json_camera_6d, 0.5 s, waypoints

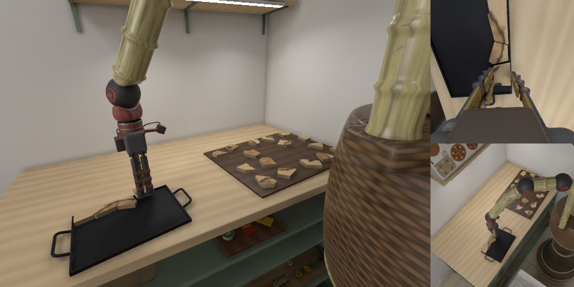R -222 128 625, 5 93 36, -50 -29 81, 41. Base. Camera 385, -5 -93 -36
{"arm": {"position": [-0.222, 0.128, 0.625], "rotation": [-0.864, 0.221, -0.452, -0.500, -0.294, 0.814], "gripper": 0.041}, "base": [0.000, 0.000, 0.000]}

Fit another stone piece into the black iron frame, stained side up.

{"arm": {"position": [-0.223, 0.139, 0.627], "rotation": [-0.865, 0.220, -0.452, -0.500, -0.295, 0.814], "gripper": 0.036}, "base": [0.000, 0.000, 0.000]}
